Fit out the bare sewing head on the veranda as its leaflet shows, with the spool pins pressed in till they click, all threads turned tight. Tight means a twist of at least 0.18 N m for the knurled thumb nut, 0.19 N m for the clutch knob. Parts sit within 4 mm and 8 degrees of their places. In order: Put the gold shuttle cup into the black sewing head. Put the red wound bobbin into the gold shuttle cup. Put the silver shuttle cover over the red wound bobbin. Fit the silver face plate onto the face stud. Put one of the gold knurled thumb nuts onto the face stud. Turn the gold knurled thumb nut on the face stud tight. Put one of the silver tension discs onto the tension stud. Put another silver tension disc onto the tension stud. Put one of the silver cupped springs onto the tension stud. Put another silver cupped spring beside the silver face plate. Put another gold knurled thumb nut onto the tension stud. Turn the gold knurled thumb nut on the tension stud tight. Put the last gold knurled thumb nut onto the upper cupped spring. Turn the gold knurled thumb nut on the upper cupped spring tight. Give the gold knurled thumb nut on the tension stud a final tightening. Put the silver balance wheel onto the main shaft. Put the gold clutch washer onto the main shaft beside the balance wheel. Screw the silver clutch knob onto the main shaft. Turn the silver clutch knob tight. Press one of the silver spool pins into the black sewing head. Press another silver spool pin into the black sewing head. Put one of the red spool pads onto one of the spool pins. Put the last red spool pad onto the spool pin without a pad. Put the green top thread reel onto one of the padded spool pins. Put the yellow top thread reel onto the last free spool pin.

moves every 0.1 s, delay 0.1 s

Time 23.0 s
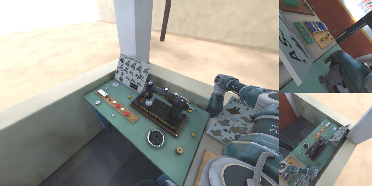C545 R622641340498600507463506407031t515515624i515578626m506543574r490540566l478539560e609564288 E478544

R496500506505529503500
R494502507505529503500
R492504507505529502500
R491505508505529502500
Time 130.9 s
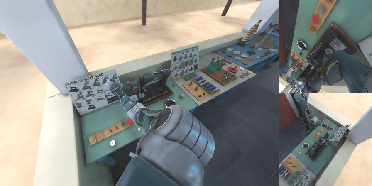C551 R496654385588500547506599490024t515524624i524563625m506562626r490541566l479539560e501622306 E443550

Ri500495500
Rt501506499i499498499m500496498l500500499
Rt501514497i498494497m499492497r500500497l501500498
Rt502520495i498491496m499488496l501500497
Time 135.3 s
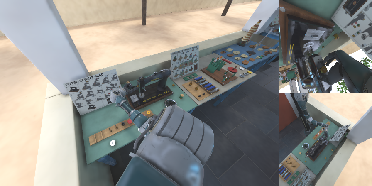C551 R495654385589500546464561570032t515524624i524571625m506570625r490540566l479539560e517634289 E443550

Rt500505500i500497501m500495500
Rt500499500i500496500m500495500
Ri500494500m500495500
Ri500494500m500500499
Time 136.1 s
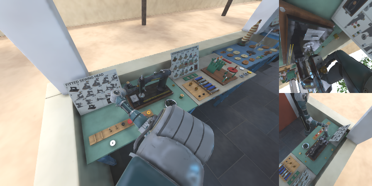C551 R495654385589500546464561570022t515525625i524561626m506564626r490540566l479539560e518634289 E443550

Rt501510498i499496498m500495498r500501498l500500498
R501498498503500501500t501511498i499496498r500500497l501500497
R500498498514500507500t501511498i499495498
R500499499527500514500t501512497i498493497m500494498r500500497l501501497
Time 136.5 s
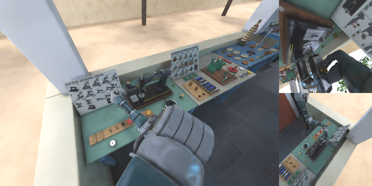C551 R495654385589500546463558572018t515528624i524560626m506563625r490540564l479539558e518634289 E443550

R500499499537500518500t501513496i498492497m499493497r500500497
R500499499542500520500l500500498
R500499499544500522500t501513496i499491497m499492497r500500497l500500498
R500499498544499522500t501515496i498490497m500491497l500500498
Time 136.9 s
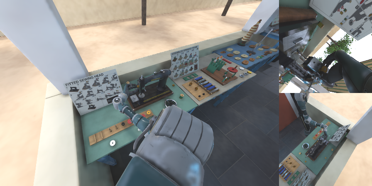C551 R495654385589500546454503589017t515529624i524560625m506563625r490540561l479540555e522635286 E443550

R500499498544499522500t501517495i498489496m500490496r500501497l500501498
R500499498544500522500t502518494m500489495l500501498
R500498498540500520500
R501499497535500518500r500501499l500501499
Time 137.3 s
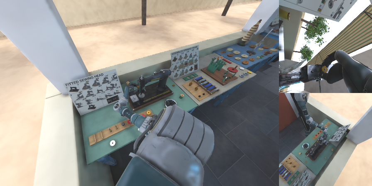C551 R495654385588499547465433565017t514530624i524559625m506564625r490541557l479541552e514632293 E443550

R501499497528501515500
R501499496516501509500t503515496i498491497l500501499
R501499496t503517495i498490497m499487495r499501499
Rt504517495
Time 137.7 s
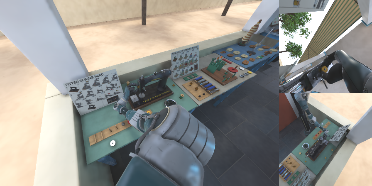C551 R495654385588499547475414545017t514530624i524559625m507564625r490542557l478542551e505627299 E443550

R501499496i498490496r499501499
Rt502511497i498493498m500492497r500501500
R500499496498501499500t500503499i499499499m500498499r501500500
R500499496494501497500t500499500i500501500m500501500r500499500
R500500496485501493500t500499500i500501500m500501500
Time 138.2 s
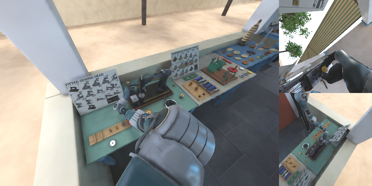C551 R495654385588499547475415546018t514529624i524560626m507565625r490543556l478542551e504627299 E443550

R500500496475501488500t500498500i500501500m500502500
R501500497463501482500t499498500i500502500m500502500
R501500498455500478500t500494500i500508499m500506499r500500502l500499501
R501499498452500476500t500496500i500509499m500505500r500499503l501497503
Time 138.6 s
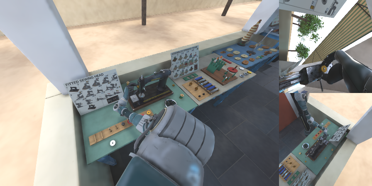C551 R495654385589500545464439571023t514527624i525564626m507567626r490542556l478542551e516632292 E443550

R500499498451499476500t501497500i499508499m500503500r500499507l500499504
R500499499451499476500i499502500m499500500l500499503e502503493
R500499499452499476500m500499500r500499504l500501504
R500498499452499475500m500499500r500500502l501499504
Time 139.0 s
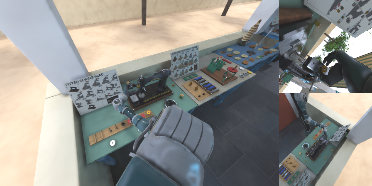C551 R495654385589500545455512588034t515523624i524572625m506572625r490540562l478540555e521635286 E443550

R500498499450500475500r500500502l501499504
R500498499449500475500r500500502
R500499499449500475500r500500502
R501499499450500475500
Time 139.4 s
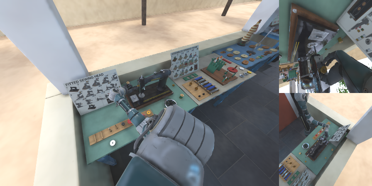C551 R495654385589499546473580554033t515523624i524571625m506571625r490540565l479539559e512632291 E443550

R502498499452501476500
R502497499468501484500
R501497499487500494500
hold
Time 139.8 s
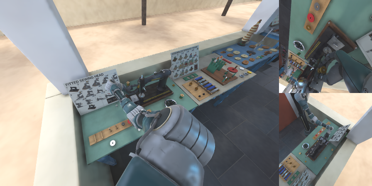C551 R496654385589499546503600496033t515523624i524571625m506571625r490540566l479539560e500623303 E443550

hold
R501500498t500501500i500498500m500498500
R501500498502500501500t500504500i500496500m500495500
R501500498514500507500i500496500m500495500
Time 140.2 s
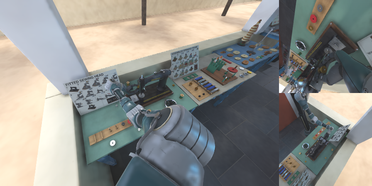C551 R496653385588500547504600494032t515523624i524571625m506570625r490540566l479539560e500623304 E443550

R501499498528500514500i500496500m500495500
R501499498540500520500t500498500i500496500m500495500
R501499499544500522500i500495500m500495500
R500500499530500515500i500495500m500497500
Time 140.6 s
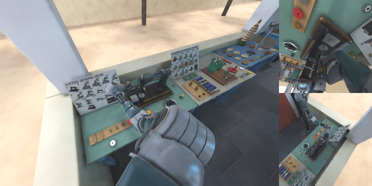C551 R496654385589500546486595528024t515525624i524565625m506564625r490540566l479539560e507629297 E443550

Ri500495500m500500499
R500499499503499500500i500495500
R500499499i500495500
R500498498500500500500t501506499i499498499m500496499
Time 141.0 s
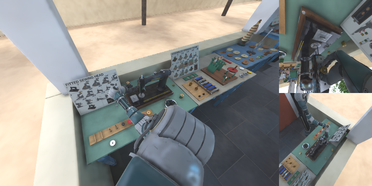C551 R496654384589500547473582551023t515523624i524559626m507564625r490540566l479539560e513632291 E443550

R500498499t502518496i498493497m499491497r500500498l500501498
Rt503528491i497487494m499485494r500500497l501500497
R501499499504500501500t503529489i497485493m499485493l501500497
R500499499520500509500t503529489i497484494m499484493r500500497l501501497
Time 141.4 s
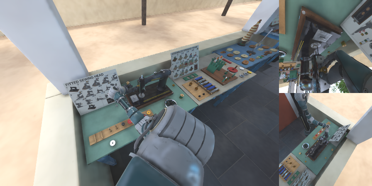C551 R496654385589500546473582551017t515528623i524559625m506562625r490540564l479539558e512632292 E443550

R500499499534500517500r500500497l501500498
R500499499527499514500l500500498
Rt501524491i498489495m500484493r500500497l500500498
Rt502526490m500483492l500500498
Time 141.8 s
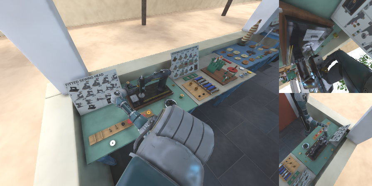C551 R496655384589500546461555574014t515530623i524556624m505562625r490540561l479540555e518635287 E443550

Rt502527489i497489495r500501497l500501498
R500497499502500501500t502528489m500482492l500501498
R500497499513500506500i497488495r500501498
R499497500522500511500
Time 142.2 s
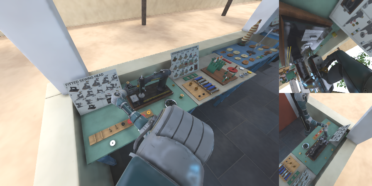C551 R496655384589500546461554575014t515530623i523556624m505562625r490540558l479540552e518635287 E443550

R500497500518500509500
Rt504529488m499481490r500501499l500501499
R500496499502500500500
hold
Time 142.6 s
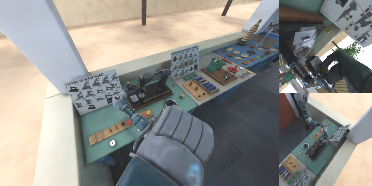C551 R495655385589501546456532584014t514530623i523555624m507563626r490541557l478541551e521635285 E443550

R500497499503500501500i498489496m498481491r499502499
R500497499513500506500
R500497499522500511500
R500497499518500508500
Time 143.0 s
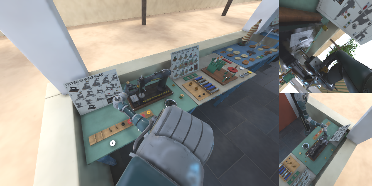C551 R496655385589500546454520587014t513530623i524555625m505563626r490543556l478542551e521635285 E443550

hold
Rm500479490
hold
R500496498503500502500
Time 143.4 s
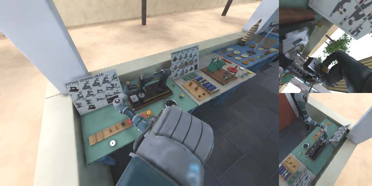C551 R495655384589500546454508588014t513530623i525554625m508563626r490543556l478542551e522635285 E443550

R500497499513500507500
R500497499522500511500t507529488
R500497499518500509500
Rt503527489i497493496m496478489
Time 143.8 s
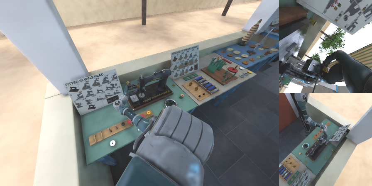C551 R495655384588500547454486588011t517531623i524552624m509563626r490543556l478542551e523635285 E443550

R501495497503501500500t499526489i497491496m495475487
Ri497489496m495481492
Rt495514494i497487495
Rt496513495
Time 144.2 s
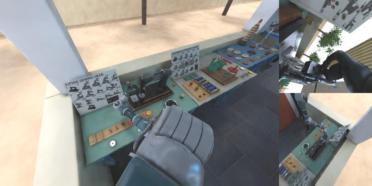C551 R495655384588500547454483587000t524546618i522552625m507561626r490543556l478542551e523635285 E443550

R502495495t495504499i499495497m499489494r500499502l500499501
R502495494t491486504i502511501m500503498r500498506l501498505
Rt490474505i502518500m500513499r500499506l500499506
Rt489471506m499514500r500498508l501498507
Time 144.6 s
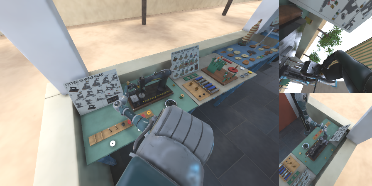C551 R495654384588500547454482587000t527546618i523559625m507563625r490541559l478540554e523635285 E443550

Rt487468506i501513500r500499505
R501502498t489481501i500506500m500504500
R491503496t497497500r500500501
R481502490498500500500t500504500m500499500
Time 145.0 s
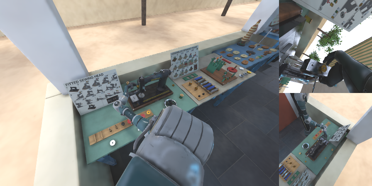C551 R495654385589499546455482587047t513513625i524575625m506575625r490540565l479539559e522635287 E443550

R479501484496497499500t502506500
R484501481492493498500t502504500
R492503479487488497500
R499503478482485496500e534504481
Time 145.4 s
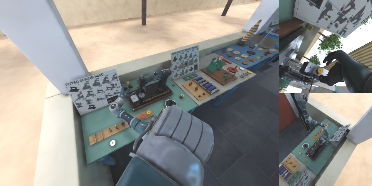C551 R487655378584503554446493584040t515519624i524575625m506574625r490540566l479539559e523637281 E443550

R504503478480483495500e542501483
R505503479479481494500e543498486
R506503480478481494500e542496488
R506502481479481495500e541492495
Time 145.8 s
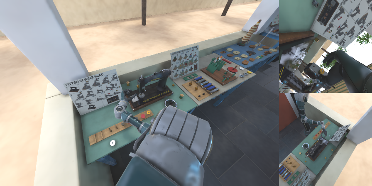C551 R488657370568516571427521565040t515519624i524575625m506574625r490540566l479539559e540636274 E443550

R505501480479481495500
R503501480479481495500
R501501479478481496500
R499501479478481496500
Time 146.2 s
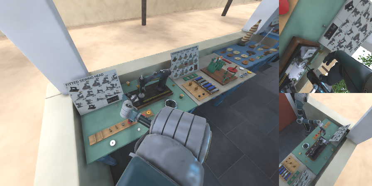C551 R489659362549535580416542533040t515519624i524575625m506574625r490540566l479539559e556631277 E443550

R497500478478481496500
R495500478478482497500e526476532
R493499478478482497500e523472538
R493499479478481497500
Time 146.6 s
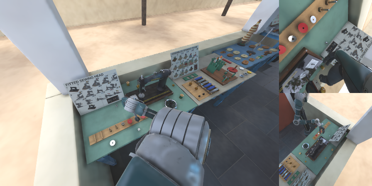C551 R486660354531555577413550500040t515519624i524575625m506574625r490540566l479539559e564624285 E443550

R492499479477481497500
R490499478477482497500
R489499478477482497500
R488500479478482498500
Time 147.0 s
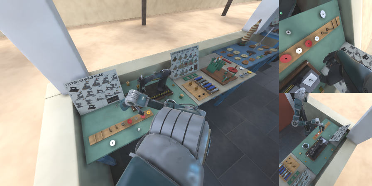C551 R481660343513579560423546456040t515519624i524575625m506574625r490540566l479539559e569612302 E443550

R487501479478482498500e487492522
R486503479477481498500e481498519
R486507479477481497500e477502517
R486511480478482497500e473506514
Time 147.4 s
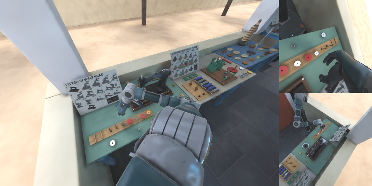C551 R475662333502594535441529424040t515519624i524575625m506574625r490540566l479539559e562610310 E443550

R486518480478482497500
R487525480479483498500
R489535482483485498500
R491542485487488499500
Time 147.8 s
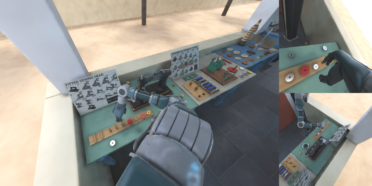C551 R471671325500600509461508408040t515519624i524575625m506574625r490540566l479539559e552614313 E443550

R495539491492493499500
R498529495496497500500
R500515498
hold
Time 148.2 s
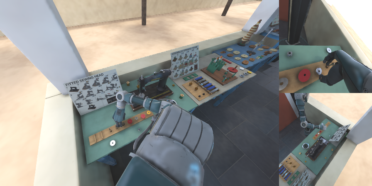C551 R469685321500600498470499405040t515519624i524575625m506574625r490540566l479539559e543619311 E443550

hold
hold
R500508500
R500517500
R500521499
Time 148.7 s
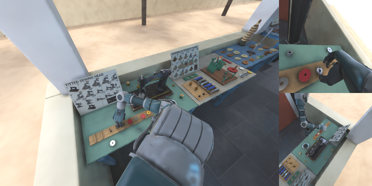C551 R469687322500600499470499405040t515519624i524575625m506574625r490540566l479539559e542620311 E443550

R500518500
R501511499
hold
hold
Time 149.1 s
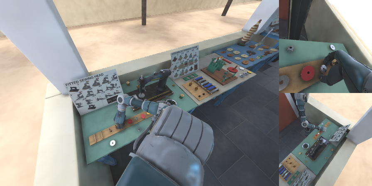C551 R469694322500600499470499405040t515519624i524575625m506574625r490540566l479539559e539622309 E443550

hold
R500490500501500500500
R502481501502501500500
R507475506507506500500
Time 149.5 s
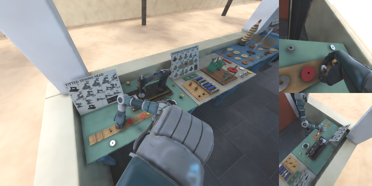C551 R469693322500600499470499405040t515519624i524575625m506574625r490540566l479539559e540621309 E443550

R512474512512511500500
R516474518517515500500
R519476521519518500500e537485497
R520478522521519500500e536486494
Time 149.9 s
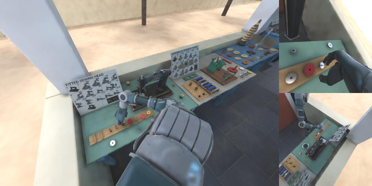C551 R474681329502598518454517413040t515519624i524575625m506574625r490540566l479539559e555615310 E443550

R519480522521519500500e532487492
R516482522522519500500
R515483522521519501500
R512484521521518501500
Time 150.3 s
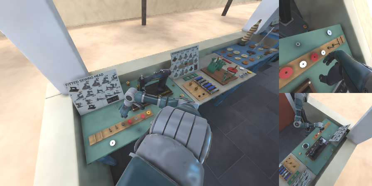C551 R481674339509590542435537434040t515519624i524575625m506574625r490540566l479539559e564611308 E443550

R510486520522518500500
R506488518522519500500
R504489517522519501500e495519478
R501490517522519501500e489523477
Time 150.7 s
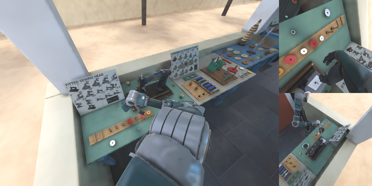C551 R486667350525572565420553473040t515519624i524575625m506574625r490540566l479539559e568615299 E443550

R500490517522519501500e483524478
R497491517522519501500
R496493516522519501500
R493494515522518501500
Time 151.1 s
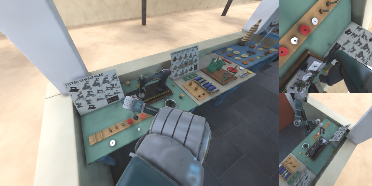C551 R486663357541553574416554507040t515519624i524575625m506574625r490540566l479539559e562622293 E443550

R492495515521518501500
R491495515522518501500
R490495515522518502500
R491495515522518502500
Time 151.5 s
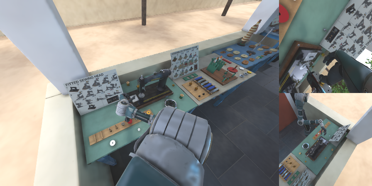C551 R484659365562529573423542549040t515519624i524575625m506574625r490540566l479539559e545632286 E443550

R493495517522519501500
R496495519521519501500
R500494521521518501500
R507494522519515501500
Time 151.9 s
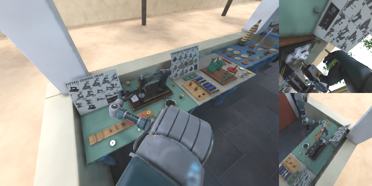C551 R482656371578512562437523574040t515519624i524575625m506574625r490540566l479539559e532635287 E443550

R514494521517513501500
R519496518511509501500
R519497514506505501500
R512498507
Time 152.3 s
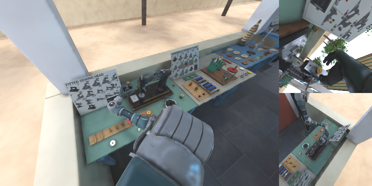C551 R489654381588500547453503588040t515519624i524575625m506574625r490540566l479539559e525633292 E443550

hold
hold
hold
hold
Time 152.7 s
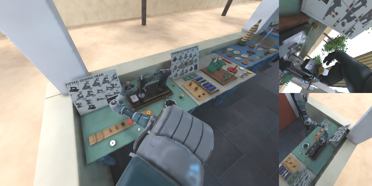C551 R490654382589500546454501589040t515519624i524575625m506574625r490540566l479539559e525633293 E443550

R501499499
hold
hold
R501499499
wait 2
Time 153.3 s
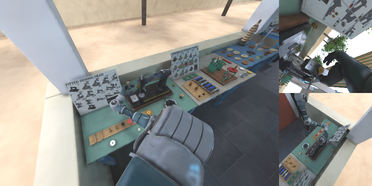C551 R491654382589500546454501589040t515519624i524575625m506574625r490540566l479539559e525633293 E443550

hold
R505500501495500497500t500501500
R510500504489500494500t501508499i500496500m500496499r500500499l500501499
R513500505487500494500t500502500i500498500m500498500r500500501l500501500
R512500504489500494500t500507499i500497500m500497500r501500500
